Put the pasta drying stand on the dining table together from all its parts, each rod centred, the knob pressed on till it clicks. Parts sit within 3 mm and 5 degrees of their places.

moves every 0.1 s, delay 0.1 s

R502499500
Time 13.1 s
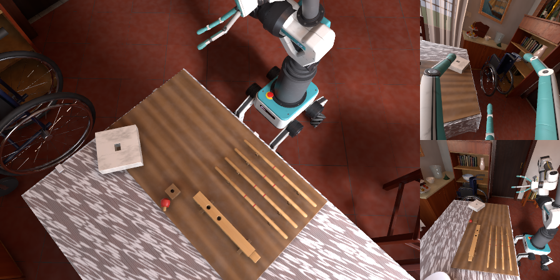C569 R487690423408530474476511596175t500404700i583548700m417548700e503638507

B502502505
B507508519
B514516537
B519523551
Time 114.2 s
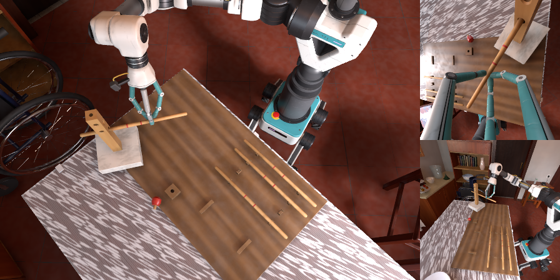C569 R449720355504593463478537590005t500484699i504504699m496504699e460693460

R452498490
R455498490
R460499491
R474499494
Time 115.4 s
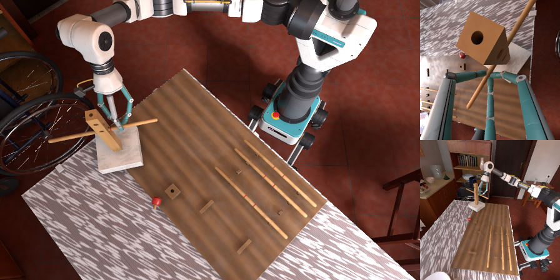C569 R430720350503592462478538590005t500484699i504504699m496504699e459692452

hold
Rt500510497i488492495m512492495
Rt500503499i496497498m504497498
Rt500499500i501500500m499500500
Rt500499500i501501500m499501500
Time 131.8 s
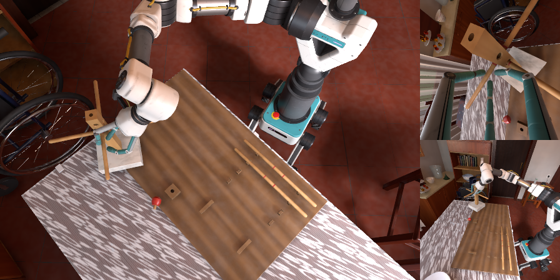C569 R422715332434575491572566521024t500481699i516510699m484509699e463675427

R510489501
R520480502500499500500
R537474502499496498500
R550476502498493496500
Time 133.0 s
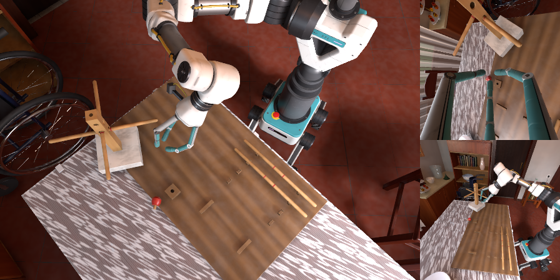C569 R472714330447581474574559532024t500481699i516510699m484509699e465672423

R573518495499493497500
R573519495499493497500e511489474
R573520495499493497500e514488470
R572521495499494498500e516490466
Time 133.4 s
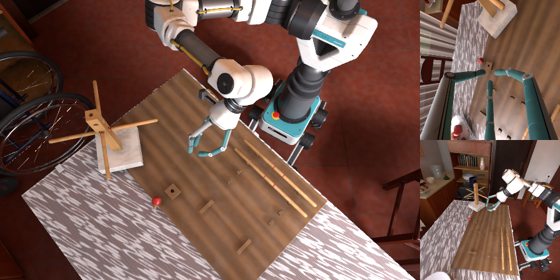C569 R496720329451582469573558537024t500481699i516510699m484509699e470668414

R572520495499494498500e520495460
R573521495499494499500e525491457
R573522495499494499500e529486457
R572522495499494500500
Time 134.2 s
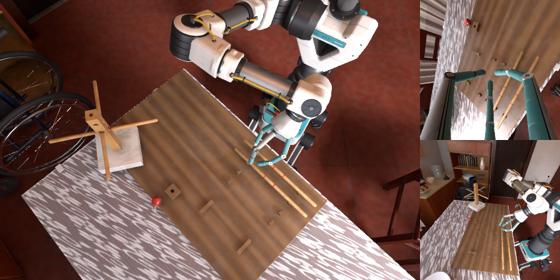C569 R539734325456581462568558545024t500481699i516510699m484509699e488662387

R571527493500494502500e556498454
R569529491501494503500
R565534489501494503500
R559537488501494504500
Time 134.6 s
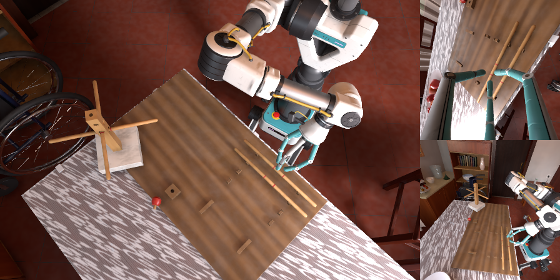C569 R562743323456580460563559549024t500481699i516510699m484509699e508661372

R544538488501494504500
R527535489501494503500
R513524492500496502500
R505512496
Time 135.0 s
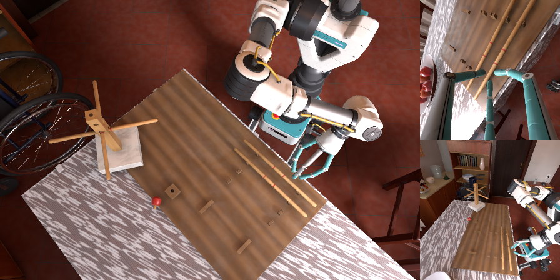C569 R576756319455579458557561554024t500481699i516510699m484509699e525669361

hold
hold
hold
R498505498
R495511496
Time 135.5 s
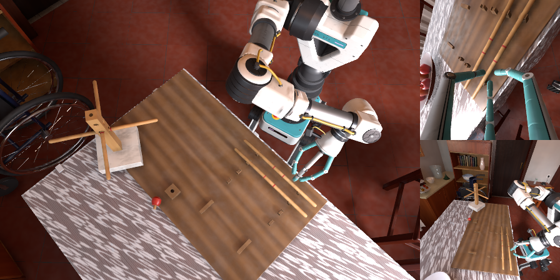C569 R576757318455579457557562555024t500481699i516510699m484509699e526669360

R493514494
R493514494
R495512495
R496509496
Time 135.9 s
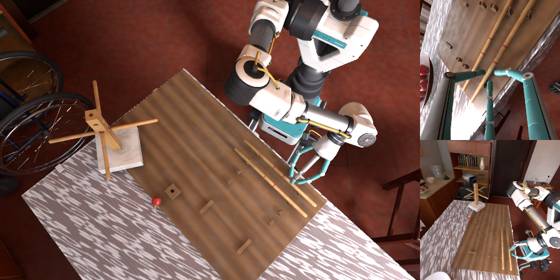C569 R574762317455579457557562554024t500481699i516510699m484509699e524672360

R498506498
hold
hold
R501499500
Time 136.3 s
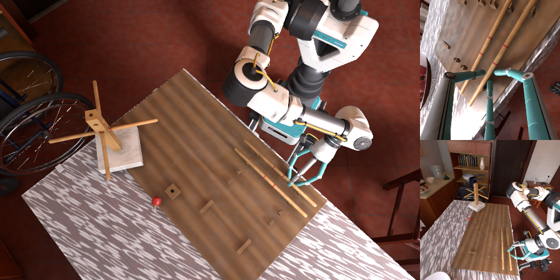C569 R573764316456579457557562554024t500481699i516510699m484509699e524673360

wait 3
R501498501t500503500i499499500m502499500
Rt500505500i497498500m504498500
Rt500505500
Rt500501500i497498500m504498500
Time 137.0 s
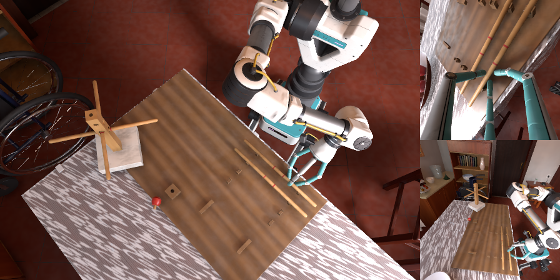C569 R573764316456579457557562554019t500484700i514509699m487508699e524673360

Ri497498500m504498500
Rt500499499i497498500m504497500
Ri497498500m504497500
Ri497498500m500499500
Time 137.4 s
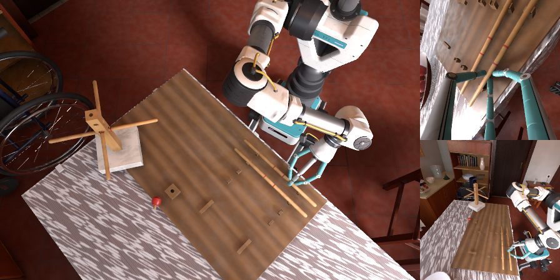C569 R573764316456579457557562555015t500483699i511507699m491506700e524673360

Rt500499500i497498500
Ri496498500
Ri496497500
Ri496497500
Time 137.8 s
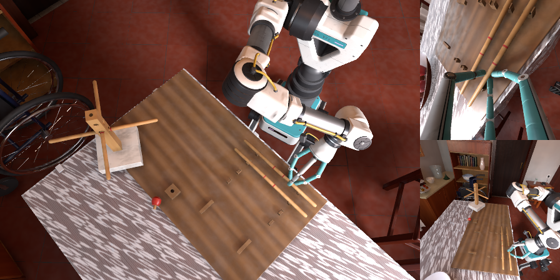C569 R573764316456579457557562555013t500482699i508505699m490506700e524673360

Ri496497500
Ri499498499m501499499
Rt500506498i493495496m508496497
Rt500511496i487492493m514492494
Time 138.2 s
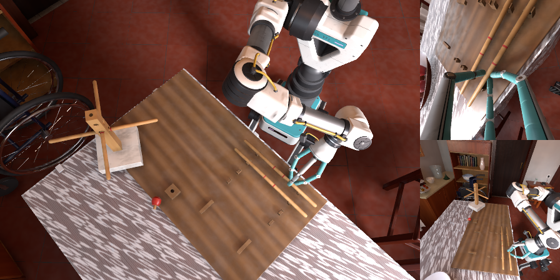C569 R573764316456579457557562555011t500481699i505504700m491505699e524673360

R501498500t500514495i484490492m516491493
R502490500t500513496i485490493
R502482500
R501476501
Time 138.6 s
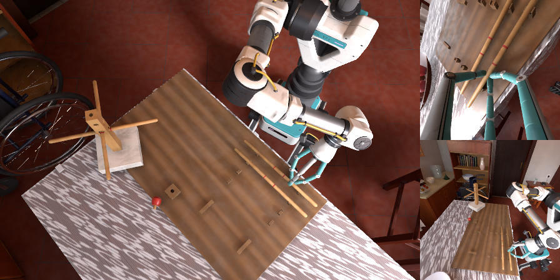C569 R573762316456579457557562555006t500484698i503504698m495504698e524672360

R501475501e495484506
R501481501
hold
hold
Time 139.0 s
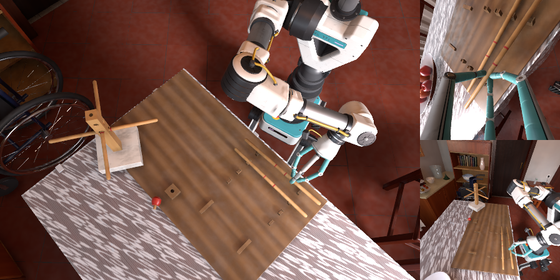C569 R573755316456579457557562555006t500484698i503504698m495504698e523668362

hold
hold
R499487501502497501500
R496474502504493501500
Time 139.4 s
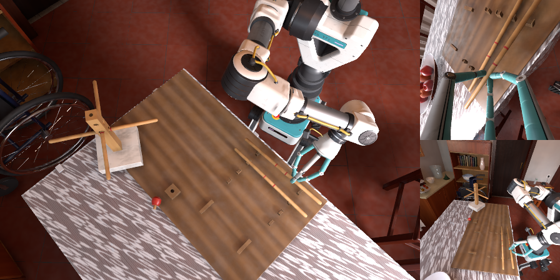C569 R573754316456579457556562555006t500484698i503504698m495504698e523667362

R487459507506487502500
R478450512508483503500
R469446518509480503500
R463446522509479503500
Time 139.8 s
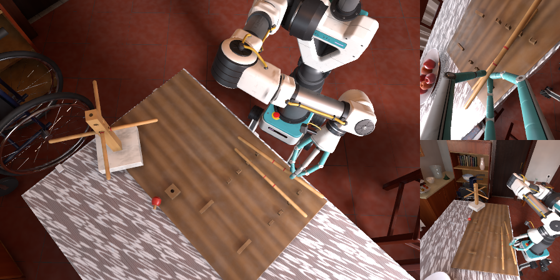C569 R569742318460581456547559566006t500484698i503504698m495504698e516661367

R457450526508479502500
R453455529508480502500t500511497i486489493
R450460532507481501500e439493568
R449464534506481501500
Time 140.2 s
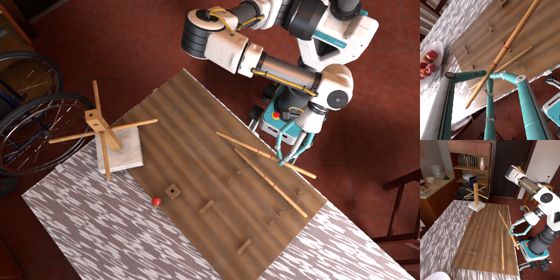C569 R552725327470584455526552581006t500483698i503503698m494503698e492653389

R447468536505482501500
R446472537504482500500
R445475538504483500500
R444478538503484499500
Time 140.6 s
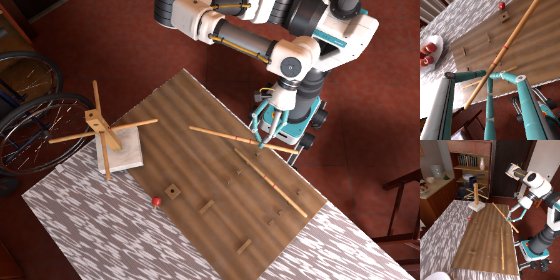C569 R537717337478586454510549587005t500483698i503503698m494503698e477655408

R444481538502485499500
R443484538501485499500e474535595
R441487538500486499500
R440488536499486498500
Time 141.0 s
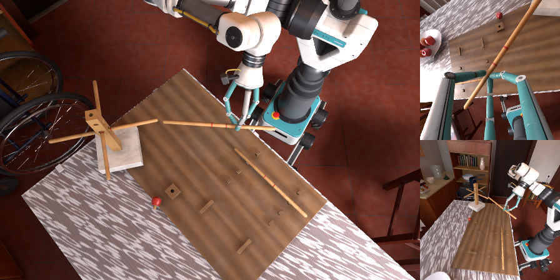C569 R516711350489587453494547588005t500483698i503503698m494503698e463668444

R438491534498487498500
R437493530498487498500
R436495524497488499500
R436497518497489499500
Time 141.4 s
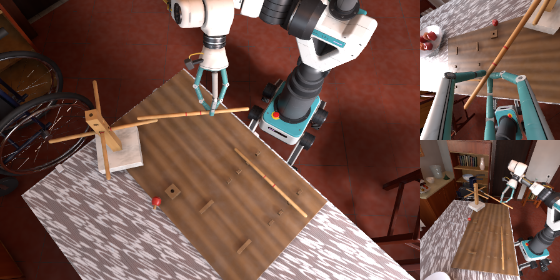C569 R496708359498586450483549585005t500483698i503503698m494503698e462680469

R444499511497491499500
R455499505497493500500
R472499502
R486499500i487488493
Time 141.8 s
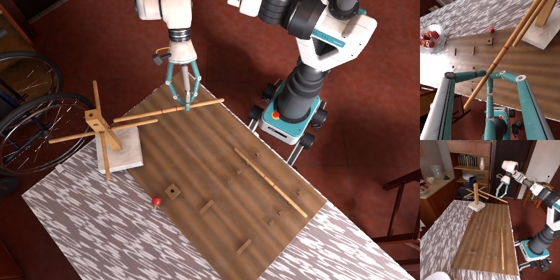C569 R480708362504585447476552582005t500483698i503503698m494503698e464685478

hold
hold
hold
hold
hold
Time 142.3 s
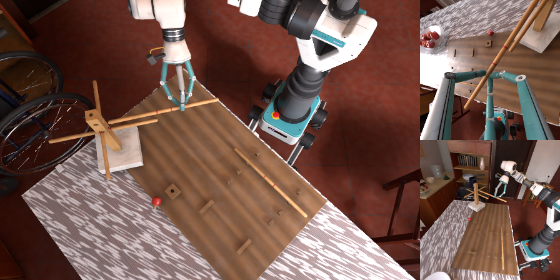C569 R478709362504585447476552582005t500483699i503503698m495503698e464686479

R502498500
R503498500
hold
R503498500
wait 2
R497498499499500499500
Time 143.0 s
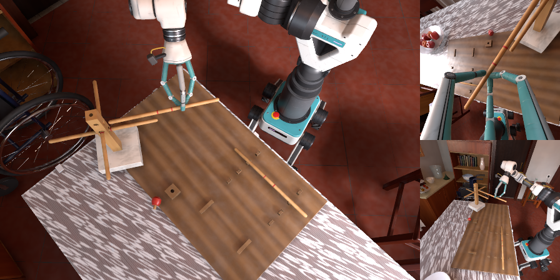C569 R479708361504585447475552582005t500483699i503503698m495503698e464686479

R493498499
R489499498
R487499498500501500500
R482499496
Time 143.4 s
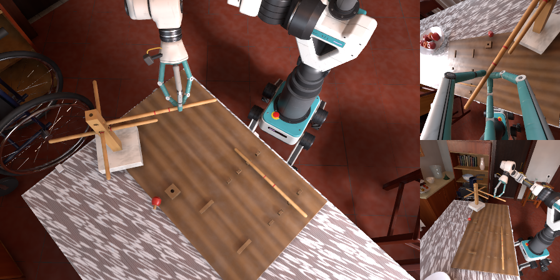C569 R475708361505584446476553581005t500483699i503503698m495503698e464686479

R476498495
R466498493
R458499491e497498493
R453499490e498498493
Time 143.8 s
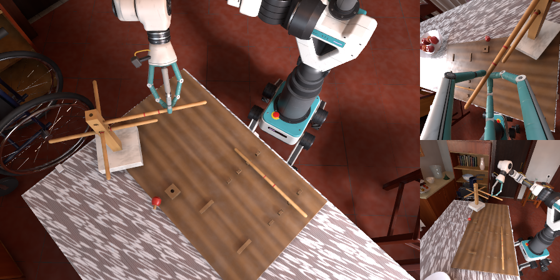C569 R465708358505584447477553582005t500483699i503503698m495503698e464686477

R451499489
R451498490
R451499490
R451499490
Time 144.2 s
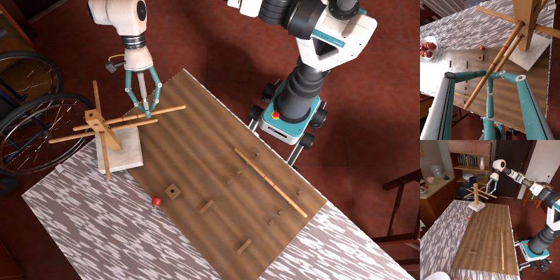C569 R449708354505584447477553582005t500483699i503503698m495503698e463685472

R452499490
R455499490
R461499491
R474499494
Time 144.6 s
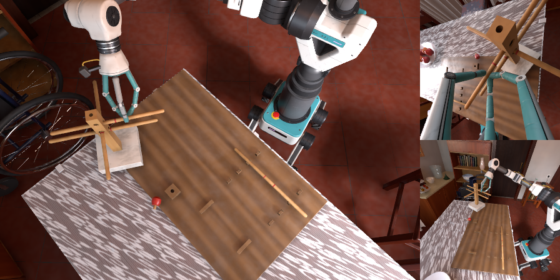C569 R434709351505584447477553581005t500483699i503503698m495503698e461684465

hold
hold
hold
hold
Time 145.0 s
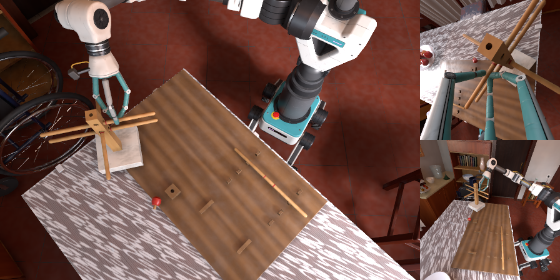C569 R430709350504584446477553581005t500483699i503503698m495503698e461684463

R501498500500500501500
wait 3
Rt500509497i490492495m510494496
Rt500503499i497497499m503498499
Rt500499500i501500500m499500500
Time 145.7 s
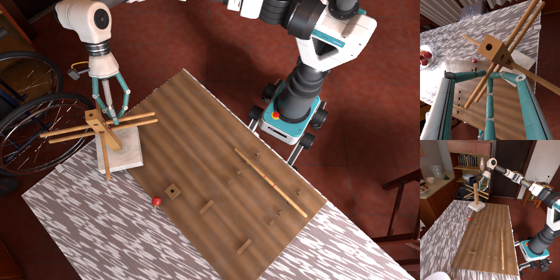C569 R430709350504584446476553581006t500483699i503503698m495503698e461684463

Rt500499500i501501500m499501500
Rt500498500i502501500m499501500
Rt500498500i502501500m498501500
Rt500497500i503501500m498501500
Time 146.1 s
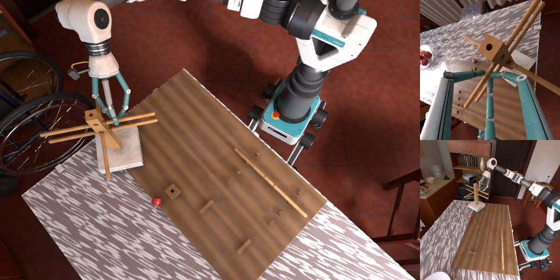C569 R430709350504584446476553581011t500480699i505505699m493504698e461684463

Rt500499500
Ri507503500m494503500
Rt500501501i508504501m494504501
Rt500502501i507504501m494503501
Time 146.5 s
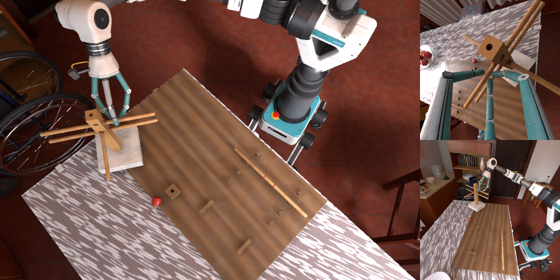C569 R430709350504584446476553581021t500479699i512508699m487507698e461684463

Rt500502500i504502500m497502501
Rt500502500
Rt500501500i501500500
hold
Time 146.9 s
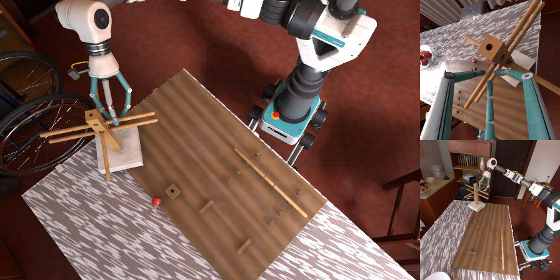C569 R430709350504584446476553581024t500481699i516510699m484509699e461684463

Rm499500500
hold
R502493504
R502483511
R508471515499503500500
R520462516498507499500
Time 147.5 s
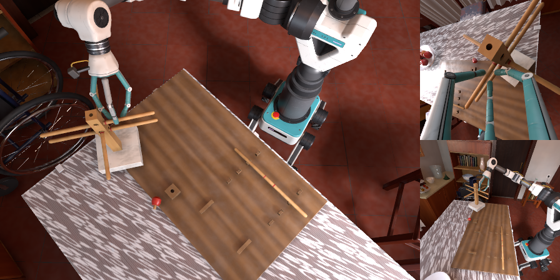C569 R430706352504584446476553582025t500481700i516510699m484509699e461683465

R537463509498511498500
R554471499498513498500e503493513
R565482490498514498500e503494508
R571491484498513498500e501494502
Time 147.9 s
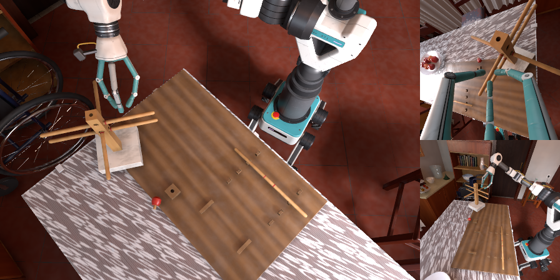C569 R441696354498583444487555582025t500481700i516510699m484509699e462680468

R573498480498513498500e500495496
R573503479498512498500e499494490
R573508478498512498500e498492484
R572511479499511498500e498490479
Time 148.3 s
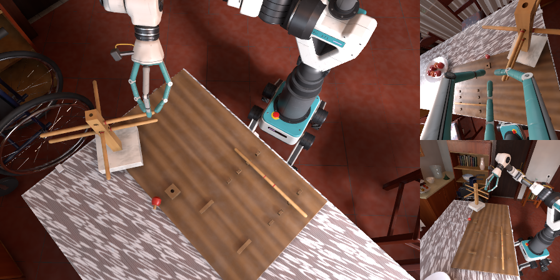C569 R464695348491582443500557582025t500481700i516510699m484509699e462678465

R572514478499511498500e498487473
R570516478499511498500
R570519478498511499500
R569521478498510499500
